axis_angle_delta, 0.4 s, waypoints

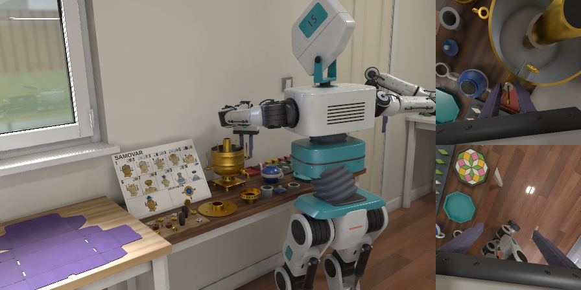R 220 -360 299, 0 0 -100, -85 -53 0, 128. L 585 114 138, 0 0 -100, 63 78 0, 34. Base. Camera -1276 957 730, 91 -33 -25, -35 -93 -4

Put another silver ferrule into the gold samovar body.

right position: 0.0 0.0 0.0
left position: -0.1 0.0 2.6; rotation: 0.01 -0.01 -1.00 1.2
base: 0.0 0.0 0.0
